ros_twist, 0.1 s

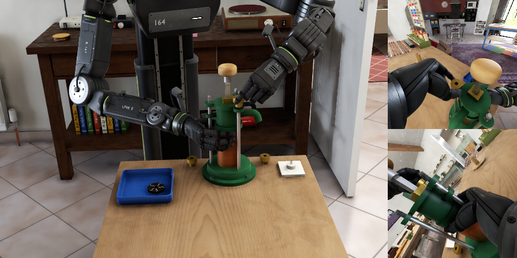R 544 4 126, 32 95 4, 94 -32 -11, 49, tips 4 10 105, 16 71 107, 3 72 105, -10 75 102, -22 76 91. L 591 15 224, -40 -50 -77, -76 66 -3, 12, tips 13 -21 104, 12 -55 106, 5 -37 58, -8 -34 52, -18 -34 47. Base. Camera 1574 -373 649, -87 24 -43, 29 96 -4

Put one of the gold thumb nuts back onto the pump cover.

right_twist: {linear: {x: 0.000, y: 0.000, z: 0.000}, angular: {x: 0.00, y: 0.00, z: 0.00}}
right_gripper: {position: 0.034}
right_thumb: {thumb_x: 0.000, thumb_y: 0.000, thumb_z: 0.000}
right_index: {index_x: 0.000, index_y: 0.000, index_z: 0.000}
right_middle: {middle_x: 0.000, middle_y: 0.000, middle_z: 0.000}
right_ring: {ring_x: 0.000, ring_y: 0.000, ring_z: 0.000}
right_little: {little_x: 0.000, little_y: 0.000, little_z: 0.000}
left_twist: {linear: {x: 0.000, y: 0.000, z: 0.000}, angular: {x: 0.00, y: 0.00, z: 0.00}}
left_gripper: {position: 0.000}
left_thumb: {thumb_x: 0.000, thumb_y: 0.000, thumb_z: 0.000}
left_index: {index_x: 0.000, index_y: 0.000, index_z: 0.000}
left_middle: {middle_x: 0.000, middle_y: 0.000, middle_z: 0.000}
left_ring: {ring_x: 0.000, ring_y: 0.000, ring_z: 0.000}
left_little: {little_x: 0.000, little_y: 0.000, little_z: 0.000}
cmd_vel: {linear: {x: 0.000, y: 0.000}, angular: {z: 0.00}}
